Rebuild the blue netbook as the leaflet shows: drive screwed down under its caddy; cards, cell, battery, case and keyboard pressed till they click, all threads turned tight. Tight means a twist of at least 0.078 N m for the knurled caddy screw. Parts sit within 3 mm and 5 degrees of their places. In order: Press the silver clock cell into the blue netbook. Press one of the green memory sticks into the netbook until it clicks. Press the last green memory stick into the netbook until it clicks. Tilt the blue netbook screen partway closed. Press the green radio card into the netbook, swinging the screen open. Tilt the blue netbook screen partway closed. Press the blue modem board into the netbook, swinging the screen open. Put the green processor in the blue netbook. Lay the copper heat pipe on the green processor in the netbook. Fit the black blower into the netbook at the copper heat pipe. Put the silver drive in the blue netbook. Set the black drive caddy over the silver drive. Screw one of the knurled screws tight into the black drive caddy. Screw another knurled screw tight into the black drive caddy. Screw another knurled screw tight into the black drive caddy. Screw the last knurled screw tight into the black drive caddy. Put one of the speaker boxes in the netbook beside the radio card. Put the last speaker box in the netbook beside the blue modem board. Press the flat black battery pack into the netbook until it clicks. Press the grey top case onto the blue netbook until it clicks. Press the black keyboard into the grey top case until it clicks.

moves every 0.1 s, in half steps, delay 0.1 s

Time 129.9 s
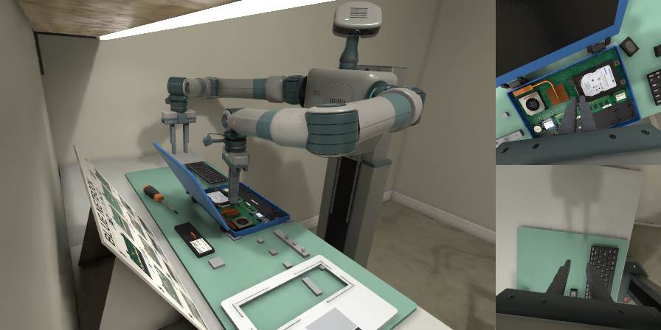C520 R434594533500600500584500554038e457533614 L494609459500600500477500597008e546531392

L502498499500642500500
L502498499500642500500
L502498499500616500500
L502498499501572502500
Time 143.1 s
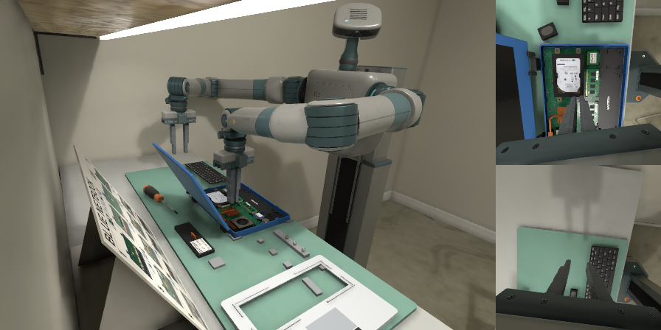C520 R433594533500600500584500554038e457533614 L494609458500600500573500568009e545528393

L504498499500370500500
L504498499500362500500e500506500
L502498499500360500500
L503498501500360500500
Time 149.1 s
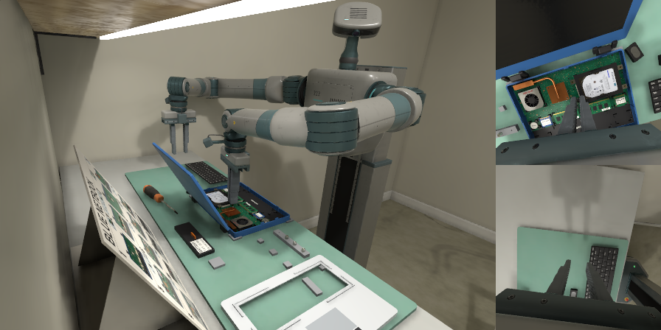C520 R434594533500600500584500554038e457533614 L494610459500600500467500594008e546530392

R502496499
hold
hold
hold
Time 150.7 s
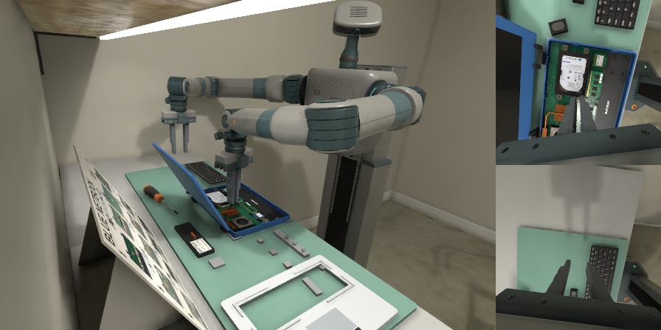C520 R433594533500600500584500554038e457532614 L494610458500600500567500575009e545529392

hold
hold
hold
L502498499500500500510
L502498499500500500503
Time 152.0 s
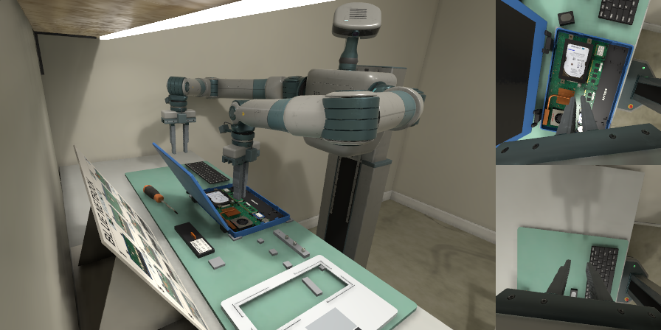C520 R433594533500600500584500554038e457533614 L501602450499600500552500585011e554523385

L596498394501408497500e623502429
L596500394501408497500e630502435
L594504394499408498500
L593510397500408500500
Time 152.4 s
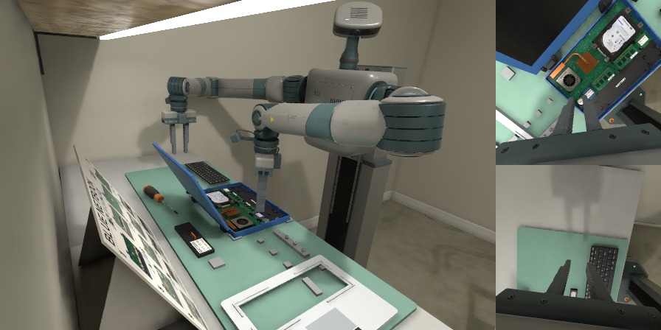C520 R434594533500600500584500554038e457533614 L517602432499600500499500600020e576522371

L583520411500418500500
L563530433499438498500
L538526459499460498500
hold
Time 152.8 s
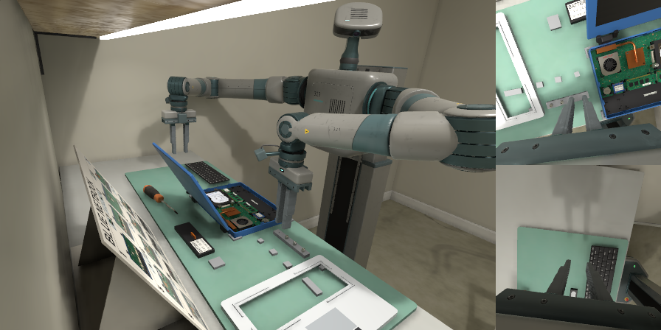C520 R434594533500600500584500554038e457533614 L531604416499600501451499587020e598525364

hold
L502500499
hold
hold
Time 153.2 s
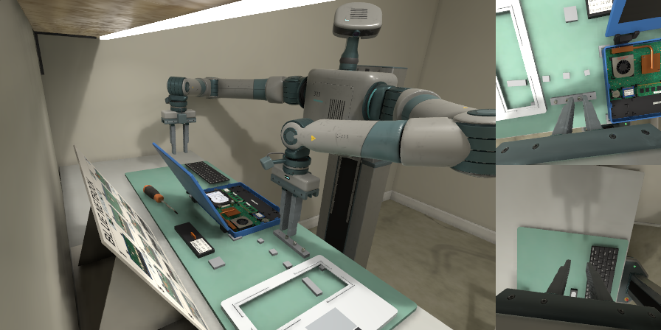C520 R434594533500600500584500554038e457533614 L533607414500600500444500583020e601526363

L503508501
L503516503500498500500
L503522503
L501520504
L501514502
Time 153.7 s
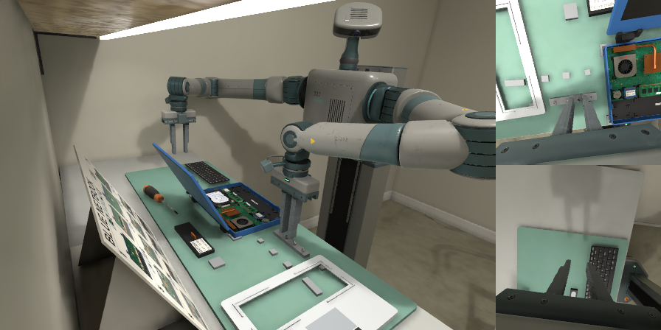C520 R434594533500600500584500554038e457533614 L533609414500600500444500583020e600527364

hold
hold
hold
L503498501500500500480
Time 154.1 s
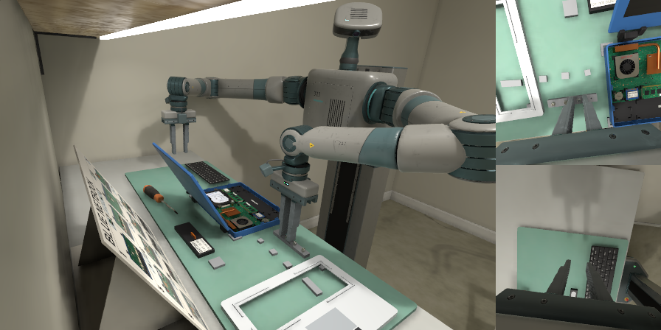C520 R434594533500600500584500554038e457533614 L533611414500600500443500582020e600529364

hold
hold
hold
hold
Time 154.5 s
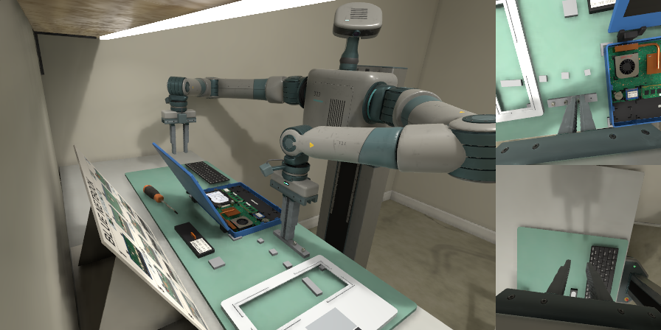C520 R434594533500600500584500554038e457533614 L533611414500600500443500582007e600529364

hold
L502478499
L501454502500496500500
L488434515500470500500e479462505
L472430529500440500500e455458512
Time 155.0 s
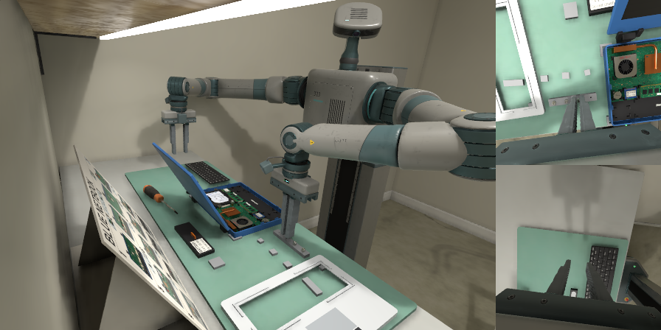C520 R433594533500600500584500554038e457533614 L533608414500600500443500582007e600527364

L454444544500410500500
L445464554500390500500
L440484559500380500500
L440492559500376500500
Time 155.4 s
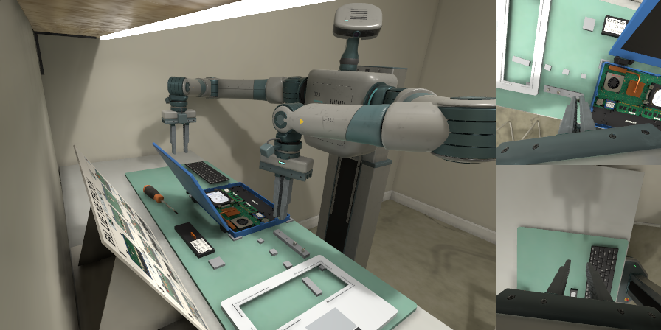C520 R434594533500600500584500554038e457533614 L526598421500600500413500548007e591521366

L441498561501376502500e411500536
L440498559501374502500e417498536
L439498560501374502500e417496540
L440500559503374501500e422498543
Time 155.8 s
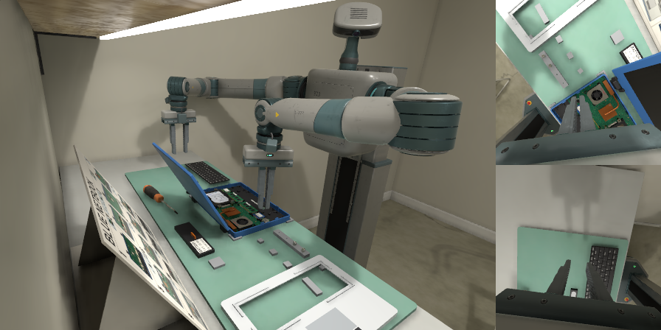C520 R433594533500600500584500554038e457533614 L515597431500600500403500476007e575521372

L440500559501374502500e424500544
L440498559501374502500
L440496559500374500500
L440498559502376499500
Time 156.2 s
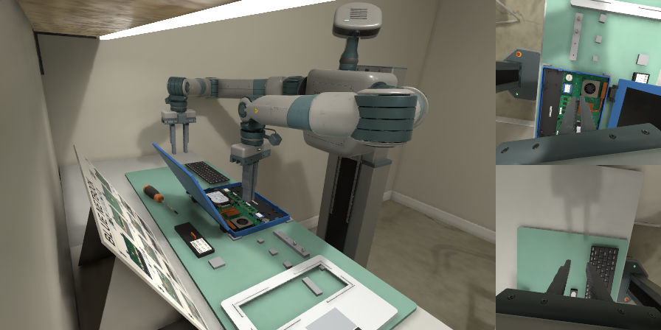C520 R433594533500600500584500554038e457533614 L504597441500600500446500416007e562520379

L440498559501376502500
L439498560501374502500e435502555
L439498560501374502500e436496559
L440498559501374502500
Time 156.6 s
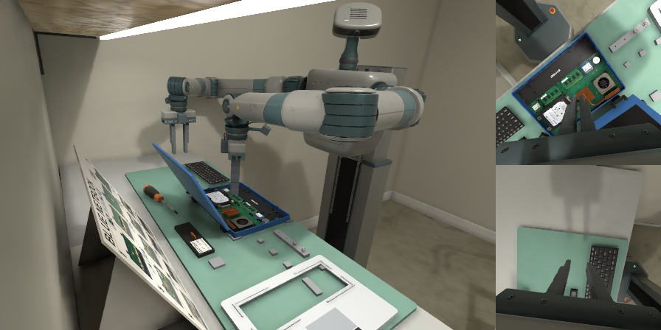C520 R433594533500600500584500554038e457533614 L494597452500600500518500402007e550521389

L440498559501374502500
L440496559501374502500
L440498559501374502500e445504566
L440500559501376502500e446500570
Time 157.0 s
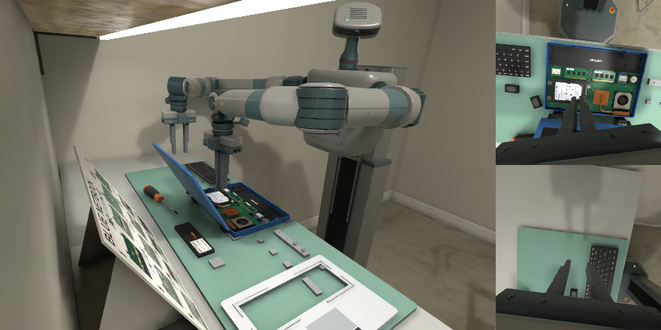C520 R433594533500600500584500554038e457533614 L483597462500600500581500441007e539521399

L440508557501376502500e449502571
L443518554501382502500
L454530544501404502500
L469538532501432502500
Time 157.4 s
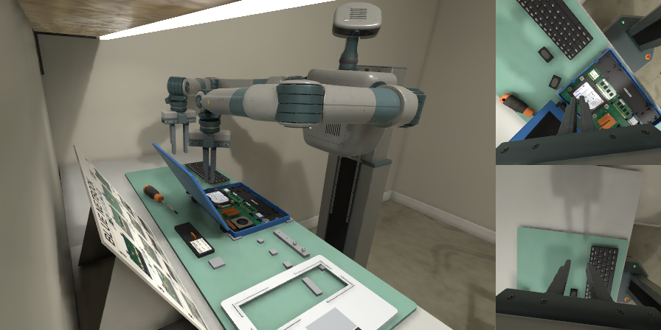C520 R433594533500600500584500554038e457533614 L472599472501600500599499511007e530521411

L485530518499462503500
hold
hold
hold
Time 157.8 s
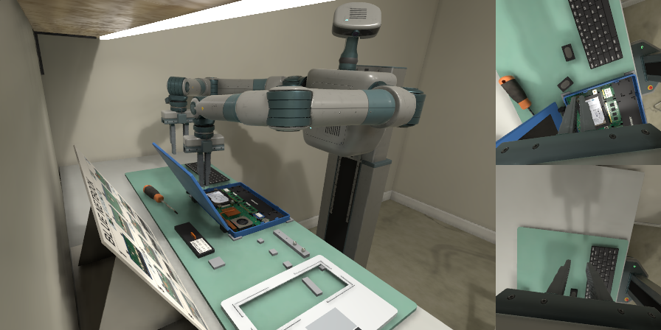C520 R433594533500600500584500554038e457533614 L467604476500600500591500541007e527524417

hold
L501508497502492499500
L501518497502486499500
L501524497
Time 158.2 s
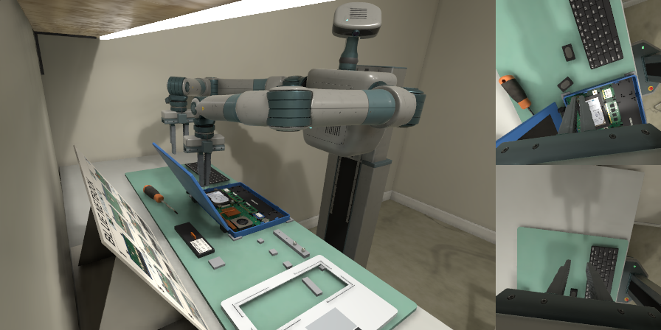C520 R433594533500600500584500554038e457533614 L467605476500600500591500542007e527525417

L502520499501500502500
L502512499499544503500
L502506499498590501500e498502505
L502500499500626500500
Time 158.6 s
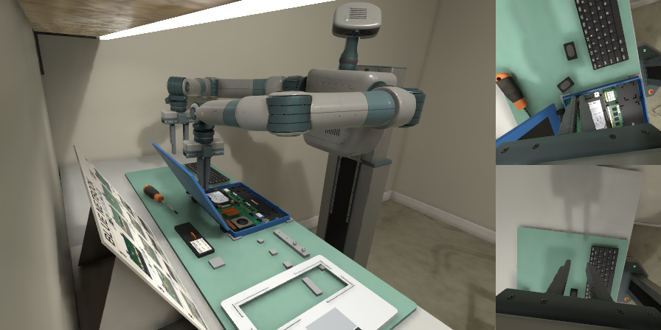C520 R433594533500600500584500554038e457533614 L467608476500600500591500541007e527527416

L504500499500638500500
L502500499500640500500
L502500499500640500500e498500505
L502500499500640500500
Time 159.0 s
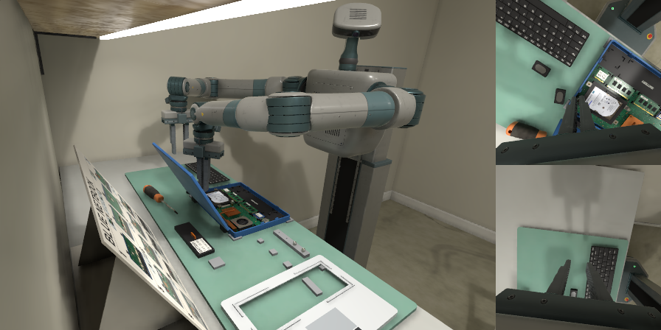C520 R433594533500600500584500554038e457533614 L467608476500600500594500465007e527528416

L502500499499642503500
L501500497499642503500
L501500497501642502500e497504503
L501500497500640500500
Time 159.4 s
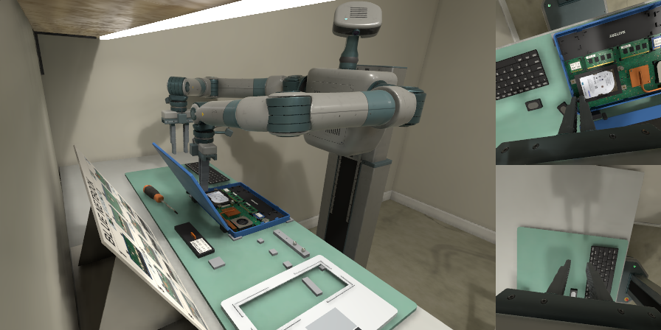C520 R434594533500600500584500554038e457533614 L467608476500600500525500403007e527528416

L502500499500640500500
L502500499500640500500e498504505
L502500499501642502500
L502500499501642502500
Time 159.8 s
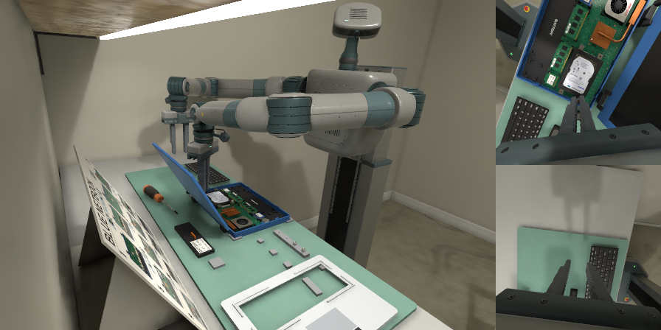C520 R433594533500600500584500554038e457533614 L467609476500600500454500411007e527528417

L502500499501642502500
L502500499498640501500e499500503
L502500499498640501500
L502500499498640501500
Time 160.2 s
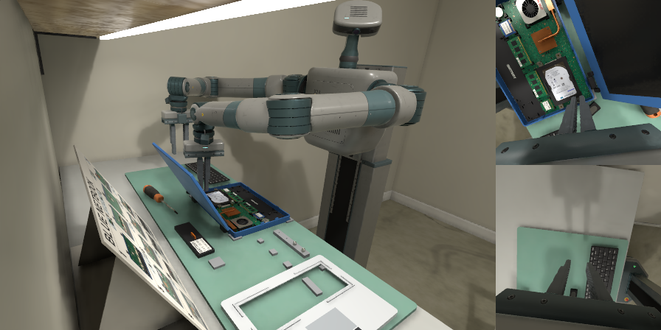C520 R433594533500600500584500554038e457532614 L467609476500600500403500477007e527528416

L502500499500642500500e499502503
L503500501500642500500
L503500501500642500500
L503498501500640500500e498502505
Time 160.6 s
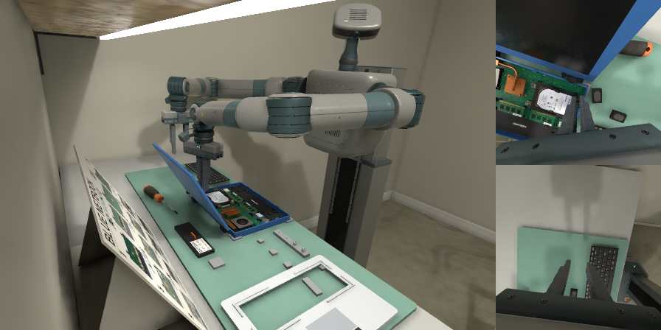C520 R433594533500600500584500554038e456533614 L467609476500600500418500557007e527528417

L502498499500640500500
L504498499500642500500
L504498499501642502500e501502497
L504498499500640500500
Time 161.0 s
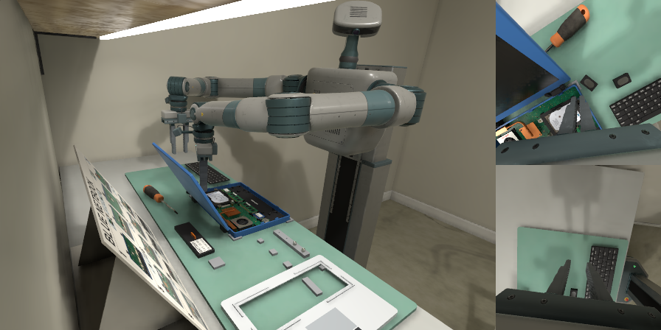C520 R433594533500600500584500554038e457532614 L467609476500600500489500599007e527528417

L504498499500632500500
L504498499500594500500
hold
L504498499500516500500
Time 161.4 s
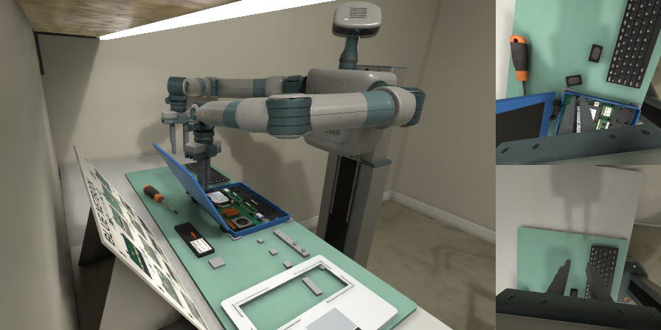C520 R433594533500600500584500554038e457533614 L467609476500600500561500579007e527529416

hold
hold
L504496499500452500510e496496506
L504494499500406500506
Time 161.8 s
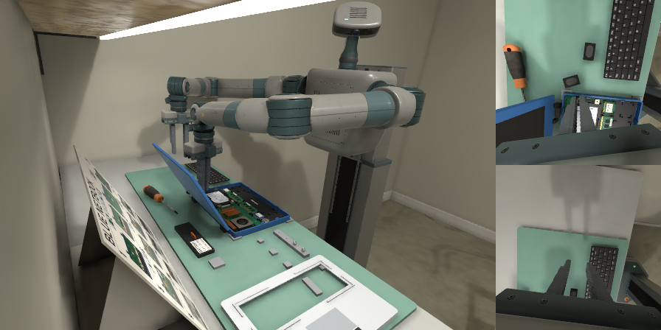C520 R433594533500600500584500554038e457533614 L467609476500600500567500575007e527529416

L504494499500370500500
L502494499500360500500e498500505
L503498501500358500500
L503498501500358500500e498498505
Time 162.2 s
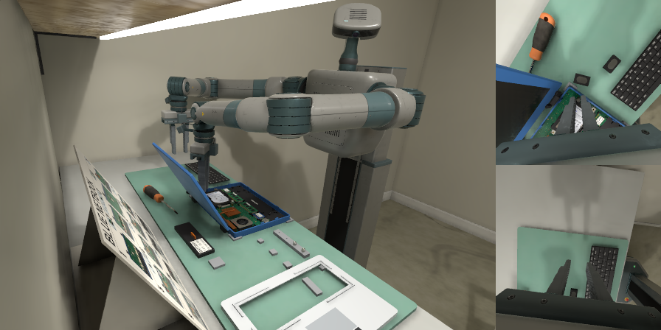C520 R433594533500600500584500554038e457533614 L467608476500600500508500600013e527528416

L503500501500358500500
L502498499500358500500e499496503
L502498499500358500500
L502496499500358500500
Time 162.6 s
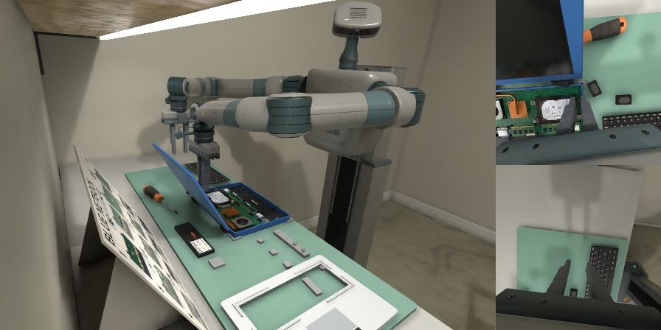C520 R433594533500600500584500554038e457533614 L467608476500600500430500572013e527528417

L502496499500358500500
L504498499500358500500e499500503
L504500499500358500500
L504498499500358500500
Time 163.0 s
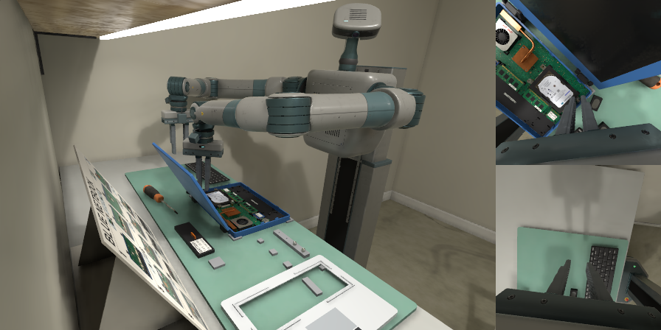C520 R433594533500600500584500554038e457533614 L467608476500600500400500495013e527528417

L503498501500358500500e498500505
L503498501500358500500
L502498499500358500500
L504500499500358500500e499500503
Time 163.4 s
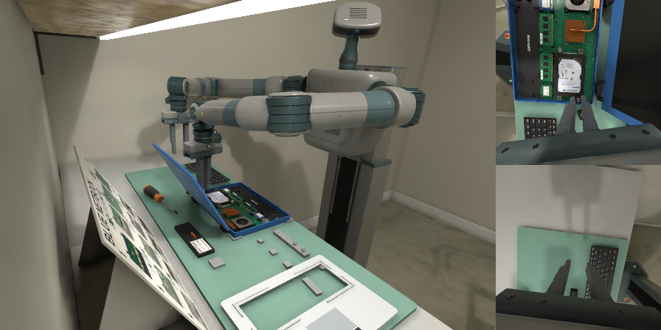C520 R433594533500600500584500554038e457532614 L467608476500600500438500421013e527527417

L502498499501358502500
L502496499501358502500
L504498499500358500500e499502503
L504502499502358499500
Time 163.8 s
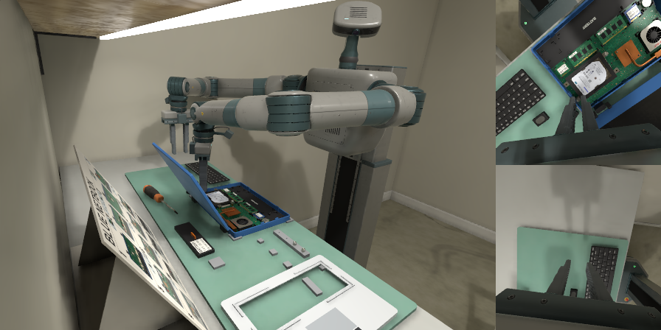C520 R433594533500600500584500554038e457532614 L467608476500600500519500402013e527527417

L502504499500358500500e498502505
L503504501500358500500
L503500501500364500500e499498503
L504498501500434500500
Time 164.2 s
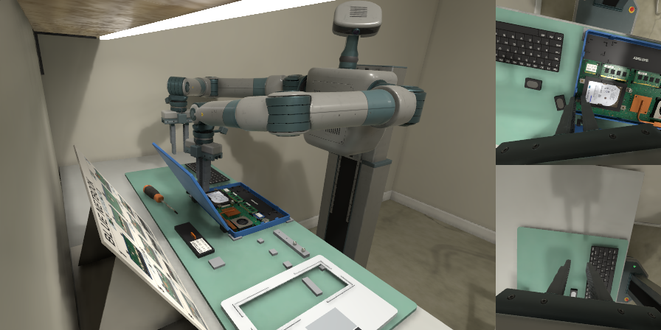C520 R433594533500600500584500554038e457532614 L467609476500600500586500450013e527527417

L504498499501526502487
L502498499501602502500
L502498499500634500500e499502503
L504498499500642500500
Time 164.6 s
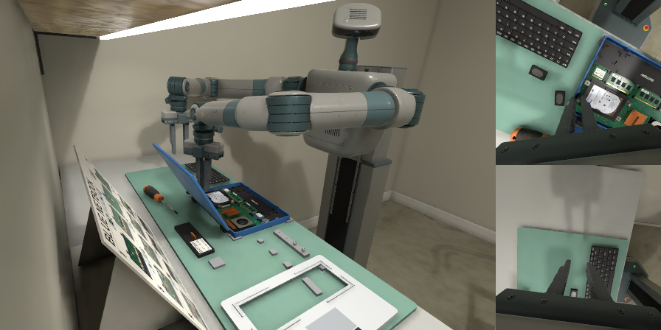C520 R433594533500600500584500554038e457533614 L467609476500600500590500456013e527527416

L502498499500642500500
L502498499500642500500e499502503
L502498499498642501500
L502498499498642501500
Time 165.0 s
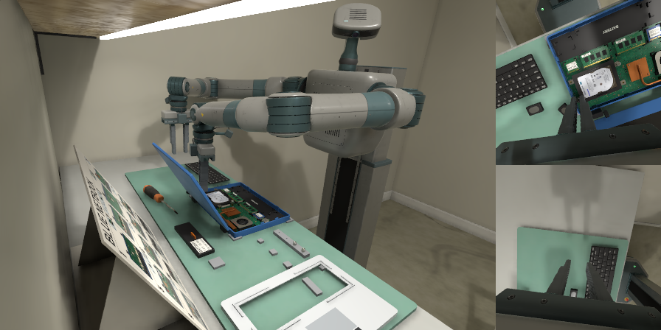C520 R433594533500600500584500554038e457533614 L467609476500600500526500403008e527528416

L502498499498642501500e498504505
L502498499500642500500
L502498499500642500500
L502498499500642500500e498502505
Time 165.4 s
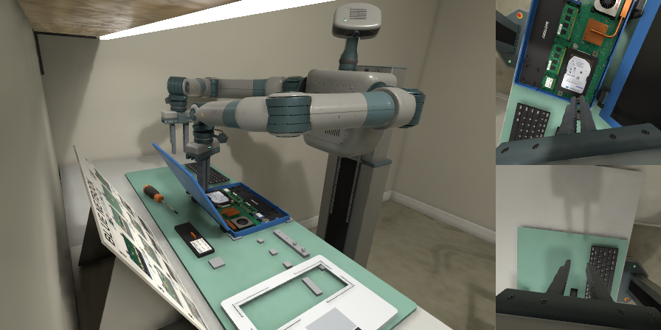C520 R433594533500600500584500554038e457533614 L467609476500600500444500417008e527528417

L502498499501642502500
L502498499501642502500
L502498499501640502500e500502500
L502498499500642500500
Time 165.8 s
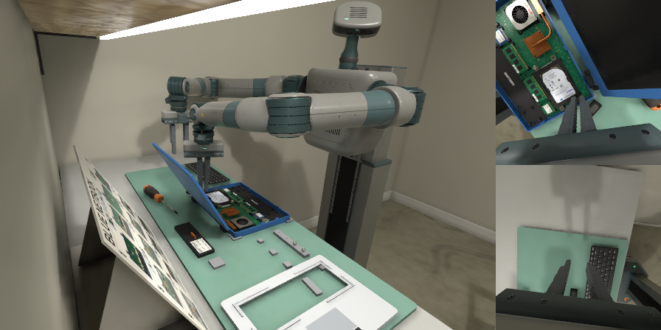C520 R434594533500600500584500554038e457533614 L467609476500600500400500498008e527528417

L502498499500642500500
L502498499501642502500e500500500
L502498499501642502500
L502498499501642502500
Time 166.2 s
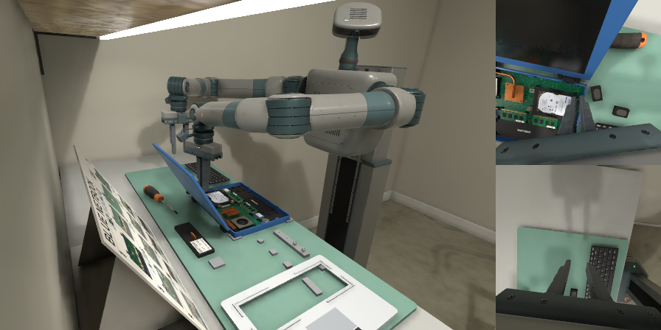C520 R433594533500600500584500554038e457533614 L467609476500600500425500567008e527528417

L502498499501642502500e499502503
L502498499501642502500
L502498499501642502500
L502498499501642502500
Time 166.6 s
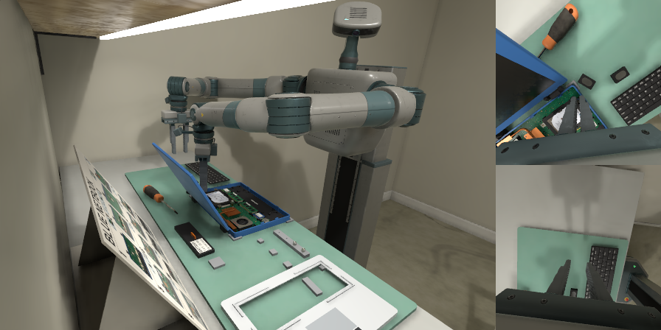C520 R433594533500600500584500554038e457532614 L467609476500600500501500600008e527528417

L502498499500612500500
L502498499500566500500
hold
hold
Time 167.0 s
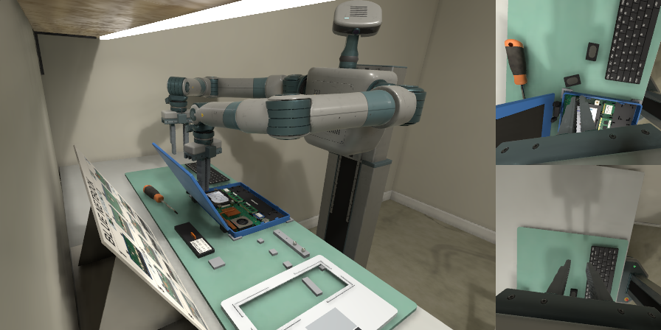C520 R433594533500600500584500554038e457532614 L467609476500600500564500577008e527529417

hold
L502498499501492502510
L502494499501454502505
L504494499500408500500
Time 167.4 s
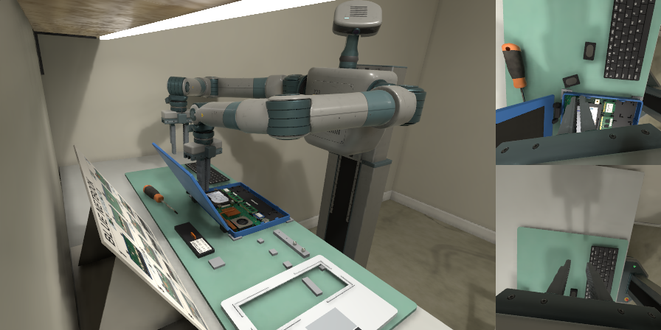C520 R433594533500600500584500554038e457532614 L467609476500600500566500575017e527529416

L504492501500374500500e499500503
L504494501500362500500e499498503
L503496501500358500500
L502498499500358500500
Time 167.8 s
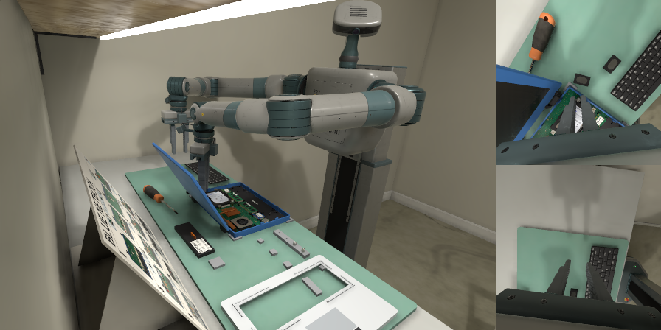C520 R433594533500600500584500554038e457532614 L467608476500600500508500600013e527529416

L502498499500358500500e498506505
L502498499500358500500
L502498499500358500500e499500503
L504498501500358500500
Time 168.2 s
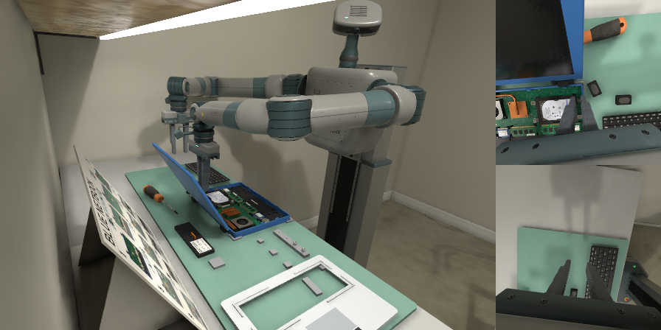C520 R433594533500600500584500554038e457532614 L467608476500600500430500572013e527530416

L502498499500358500500
L503496501500358500500e498504505
L502498499500358500500
L504498501500358500500
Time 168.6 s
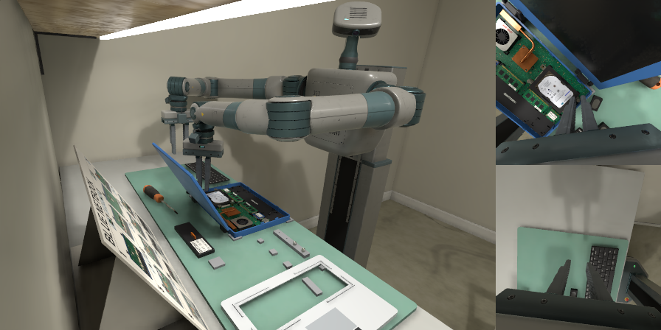C520 R433594533500600500584500554038e457532614 L467608476500600500400500495013e527530416

L504500499500358500500e499502503
L504498499500358500500
L502498499500358500500
L503496501500358500500
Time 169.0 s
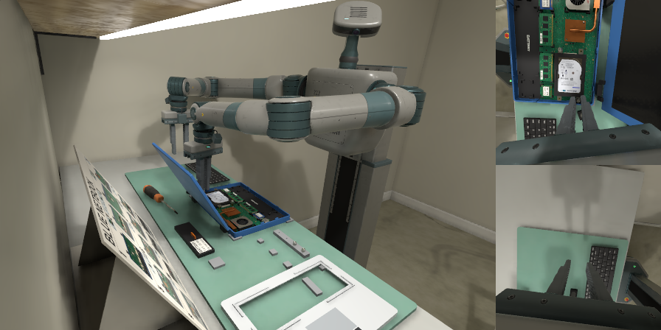C520 R433594533500600500584500554038e457532614 L467608476500600500439500421013e527530416

L502498499500358500500e501508502
L504498499500358500500
L504500499500358500500e502504499
L504502499500358500500
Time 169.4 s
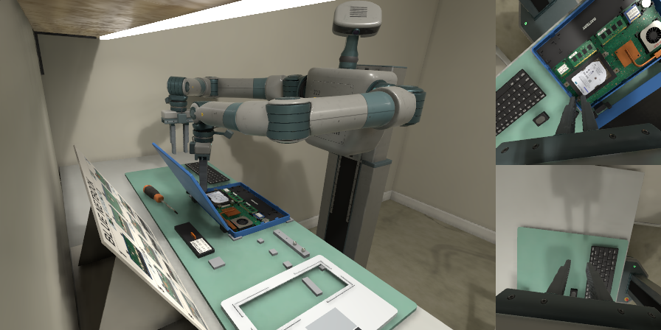C520 R433594533500600500584500554038e457532614 L467608476500600500519500402013e527531416

L502504499501358502500
L502504499501358502500e499508503
L503502501501364502500
L503498501500436500500
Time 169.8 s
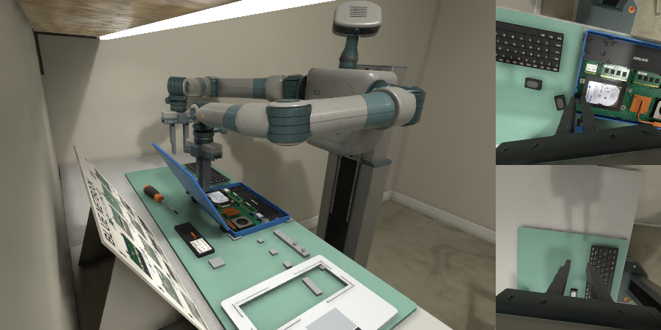C520 R433594533500600500584500554038e457532614 L467609476500600500587500450013e527532416

L503498501500528500487
L502498499500600500500
L502498499500632500500e499498503
L502498499500640500500
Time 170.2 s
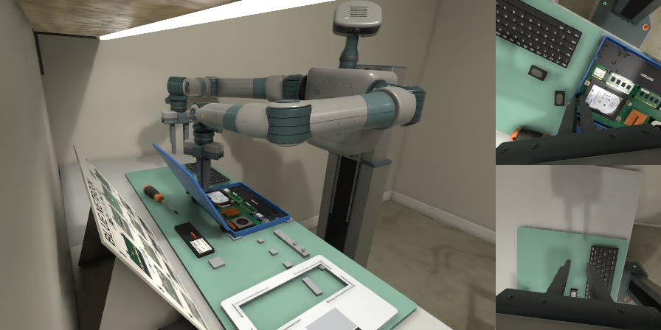C520 R433594533500600500584500554038e457532614 L467609476500600500590500455008e527533416

L502498499500642500500e499494503
L502498499500642500500
L502498499500642500500e499496503
L502498499500642500500
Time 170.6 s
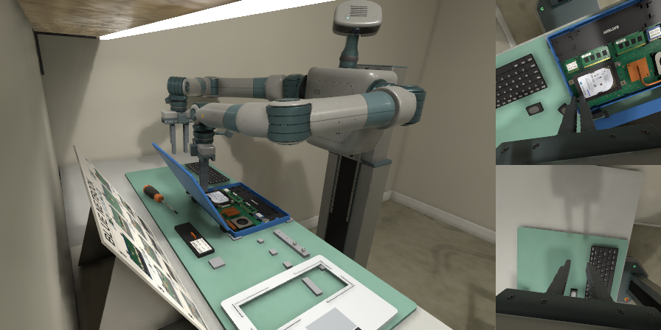C520 R433594533500600500584500554038e457532614 L467609476500600500526500403008e527532416

L502498499500642500500e496494506
L502498499500642500500
L502498499501642502500
L502498499501642502500e500498500
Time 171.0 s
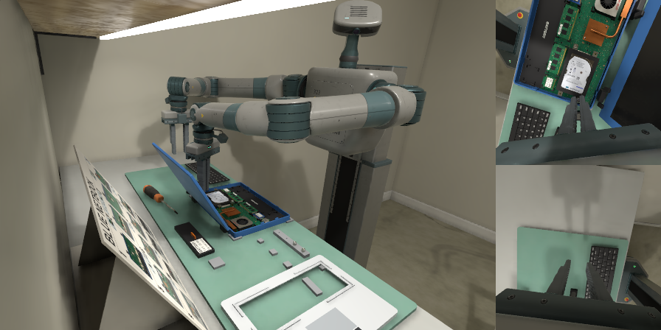C520 R433594533500600500584500554038e457532614 L467609476500600500444500417008e527531417

L502498499501642502500
L502498499500642500500
L502498499500642500500e498500505
L502498499501642502500
